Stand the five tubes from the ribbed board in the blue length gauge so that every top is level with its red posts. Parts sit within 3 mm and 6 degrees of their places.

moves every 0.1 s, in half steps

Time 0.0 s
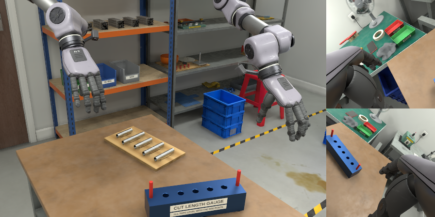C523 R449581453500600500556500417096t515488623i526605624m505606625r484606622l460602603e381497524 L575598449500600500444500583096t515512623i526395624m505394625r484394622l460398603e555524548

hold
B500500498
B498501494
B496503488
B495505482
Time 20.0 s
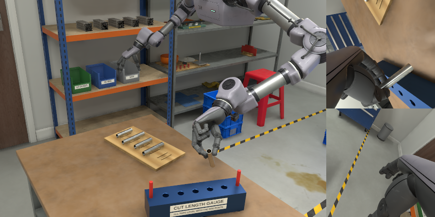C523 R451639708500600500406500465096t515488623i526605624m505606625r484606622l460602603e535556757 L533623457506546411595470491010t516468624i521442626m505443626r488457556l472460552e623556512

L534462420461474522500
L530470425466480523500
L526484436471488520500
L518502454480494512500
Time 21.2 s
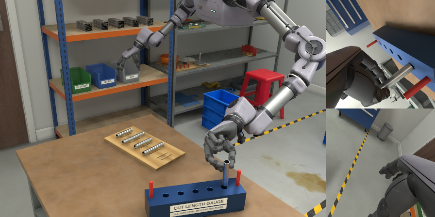C523 R451639708500600500406500465096t515488623i526605624m505606625r484606622l460602603e536556757 L540621437512521403598481508010t516468624i521442625m505443626r488457556l472460552e620563515

L492506489
L494506491
L497504493
L499504494t500482494m500510495r500500499l500499499
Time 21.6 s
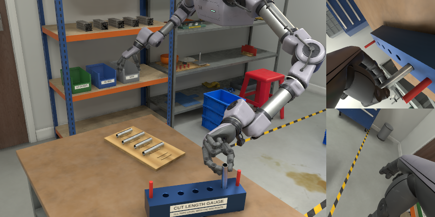C523 R451639708500600500406500465096t515488623i526605624m505606625r484606622l460602603e536556757 L539622435512521403598480508010t516468624i521442625m505443626r488457556l472460551e618566515

L499502496
L500504500496502503500
L501506504493502503500
hold
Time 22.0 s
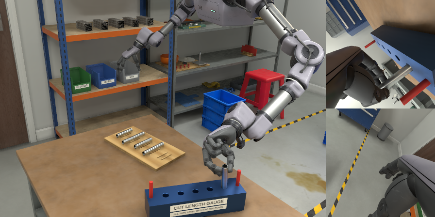C523 R451639708500600500406500465096t515488623i526605624m505606625r484606622l460602603e536556757 L539623435511518402598482507010t515468624i521442625m505443626r488457555l472459551e618567516

hold
hold
hold
L503504504493498503500
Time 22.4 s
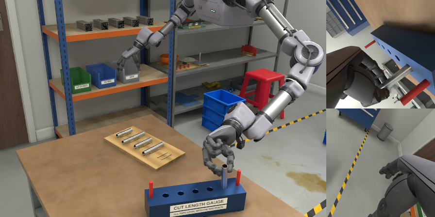C523 R451639708500600500406500465096t515488623i526605624m505606625r484606622l460602603e536556757 L539623435511517402598482507010t515468624i521442625m505443626r488457555l472459551e618568517

L506508509485500507500
L507512515483500509500
R500500500 L507514513483500509500
L506520509485500507500
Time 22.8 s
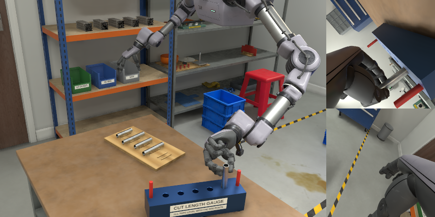C523 R451639708500600500406500465096t515488623i526605624m505606625r484606622l460602603e536556757 L540625438510506401599490510010t515468624i521442625m505443626r488457555l472459551e617573521

L503526507487500507500t502482494
L503528504
L500526502498500500500
L500518500
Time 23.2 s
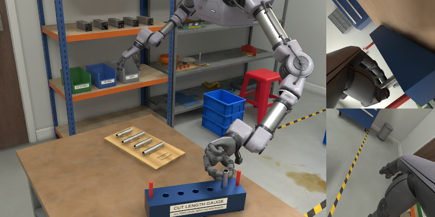C523 R451639708500600500406500465096t515488623i526605624m505606625r484606622l460602603e536556757 L540631438510502401599492510010t515468624i521442625m505443626r488457555l472459551e614578524

L500512500
hold
hold
hold
Lt501491497i500505498m500505497
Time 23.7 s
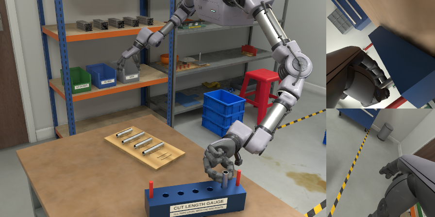C523 R451639708500600500406500465096t515488623i526605624m505606625r484606622l460602603e536556757 L540631438510502401599492510010t515468624i521442625m505443626r488457555l472459551e613579524

L500500502t500501500i500501500m500501500
L500498502i500499500m500499500
L501498504
L500496510t500500499i500499500m500499500
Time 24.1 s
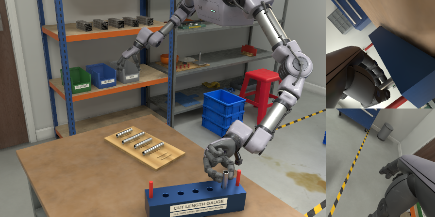C523 R451639708500600500406500465096t515488623i526605624m505606625r484606622l460602603e536556757 L540631439510502401599492510014t515470625i522440626m505442626r488457555l472459551e613579525

L496494519t500501500i500499500m500499500
L488486535t500504500i500495500m500495500r500500501
L477480549502502500500t500505501i501493500m500491500r500502505l500502504
L459478561511506496500t500503500r500503506l501503505
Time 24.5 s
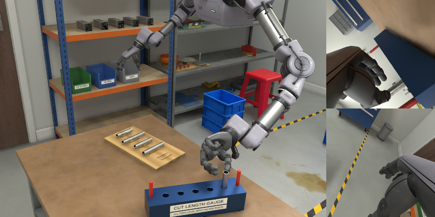C523 R451639708500600500406500465096t515488623i526605624m505606625r484606622l460602603e536556757 L538628446510503400599492509021t515473625i522436626m505437626r488458557l472460551e616579527

L446480567523508492500m500496500r500503507l500501505
L443482564533512490500t500499500r500501506l500501505
L451488554537516489500
L457490543537516489500l500501503
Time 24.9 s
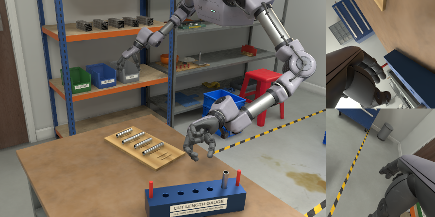C523 R451639709500600500406500465096t515488623i526605624m505606625r484606622l460602603e536556757 L526626459502523403599484499025t515473625i522433626m505433626r489460565l473462558e619579529

L460492536535514489500
L463496531533514490500r500500501
L465498531533514490500
L467498529535514489500
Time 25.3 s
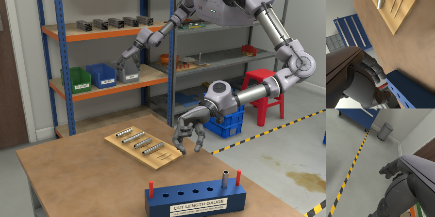C523 R451639708500600500406500465096t515488623i526605624m505606625r484606622l460602603e536556757 L518625466495546412596479484025t515473625i522433626m505433626r489460566l473462559e618579529

L463498530537514489500
L461498530539516489500
L459500532542516488500
L457502533546518485500
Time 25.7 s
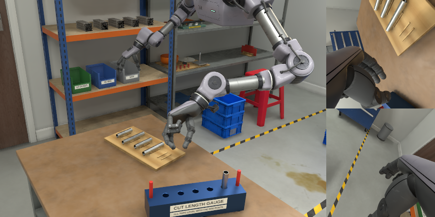C523 R451639708500600500406500465096t515488623i526605624m505606625r484606622l460602603e536556757 L510626473491569429592478467025t515473625i522433626m505433626r489460566l473462559e612577522

L453504533548518485500
L446506537552520484500
L441508542556520483500
L431514546560522482500
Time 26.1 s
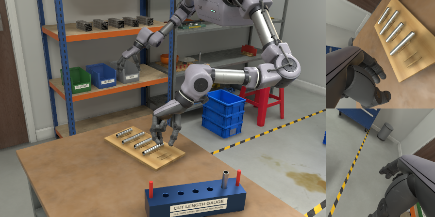C523 R451639708500600500406500465096t515488623i526605624m505606625r484606622l460602603e536556757 L499628482492591459583484447025t515473625i522433626m505433626r489460566l473462559e596580516

L424520549560524482500
L426526549552522484500
L437530545540516488500
L459532532523508492500
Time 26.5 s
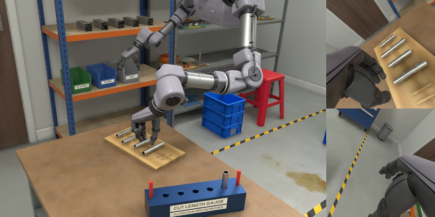C523 R450639708500600500406500465096t515488623i526605624m505606625r484606622l460602603e536556757 L484634493498600496572499431025t515473625i522433626m505433626r489460566l473462559e567586521

L477530519
L489520508502500500500
hold
hold
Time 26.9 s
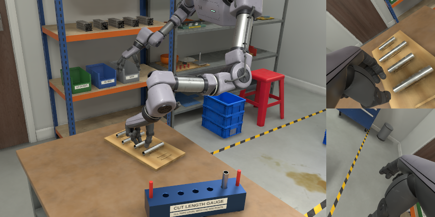C523 R451639708500600500406500465096t515488623i526605624m505606625r484606622l460602603e536556757 L481638496500600501572501430025t515473625i522433626m505433626r489460566l473462559e561588524

hold
hold
hold
L513520514
L523538524498500498500
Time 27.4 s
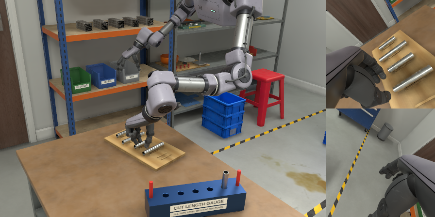C523 R450639708500600500406500465096t515488623i526605624m505606625r484606622l460602603e536556757 L481639497500600500572500430025t515473625i522433626m505433626r489460566l473462559e562588524

L523546526
L514540518
L505528507
L502518500
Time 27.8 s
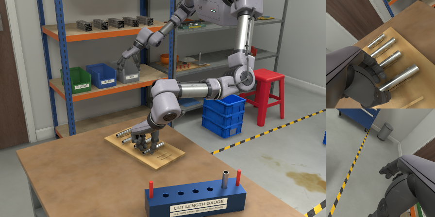C523 R451639708500600500406500465096t515488623i526605624m505606625r484606622l460602603e535556757 L485647501500600499572499430025t515473625i522433626m505433626r489460566l473462559e565591528

L500510500
hold
hold
Lt500495500i500504500m500504500
Lt500494500i499506500m500506500
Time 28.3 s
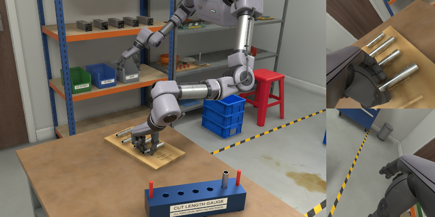C523 R451639708500600500406500465096t515488623i526605624m505606625r484606622l460602603e536556757 L485648501500600499572499430024t515473625i522434626m505434626r489460566l473462559e565591528

Lt500494500
L502504500t500494499i499507499m500506499
Lt500499499i499506499m500506499
Li500501500m500506500
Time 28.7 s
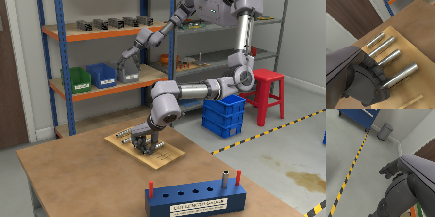C523 R451639708500600500406500465096t515488623i526605624m505606625r484606622l460602603e536556757 L485648501500600499572499430014t515469625i522439626m505441625r489460566l473462559e565591528

Lt501491498i500504499m500502499r500500499
Lt501488498r500499498l500500498
Lt501487497m500501498r500500497
L502502500i500506498m500505497r500500497l500500497
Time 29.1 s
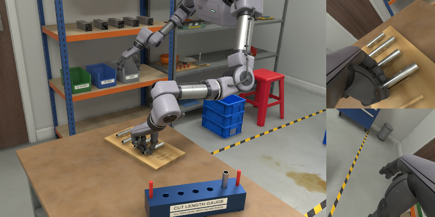C523 R451639708500600500406500465096t515488623i526605624m505606625r484606622l460602603e536556757 L485648501500600499572499430012t515467625i522440626m505440626r489460564l473462558e565591528

L502498502498500502500t501489497m500507497r500500497
L502494502495500505500t502488496i499507497r500500497l500500498
L505490503488500512500
L507484505481500518500t502485496i499507498m500508497r500499498l500499498
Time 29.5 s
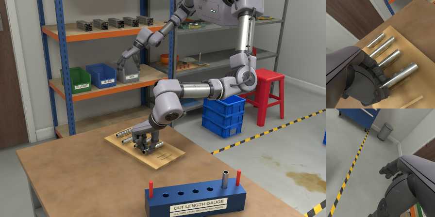C523 R451639708500600500406500465096t515488623i526605624m505606625r484606622l460602603e535556757 L485647501496600495572500430011t515467624i522441625m505441625r489460561l473462556e569592528

L512478510474500525500t502484495r500499498l500499498
L515474513466498533500t501483495i499508498r500499498l500499498
L521470516459492538500t502482494i499510497m500509496r500499498l500499498
L528470519455484541500
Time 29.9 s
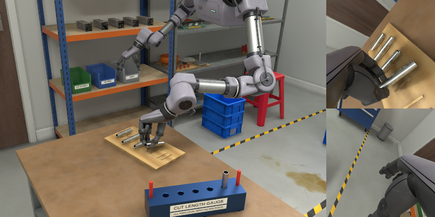C523 R451639708500600500406500465096t515488623i526605624m505606625r484606622l460602603e535556757 L487641502475592471574499432010t515466624i522440626m505441625r488459558l473461553e588594532

L531472525451476544500
L532474528447472543500r500499498l500499498
L527466511453474531500
L518452476468478514500
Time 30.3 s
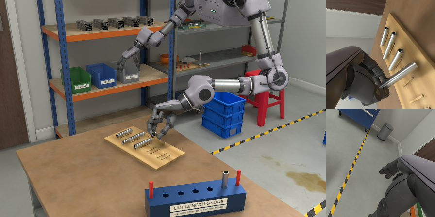C523 R451639709500600500406500465096t515488623i526605624m505606625r484606622l460602603e535556757 L493634506461567437585499447010t515466624i522441626m505441625r488457556l472460551e605597553

L511444429476478505500
L506448391476474501500
L505460375473468499500
L502468373471466497500
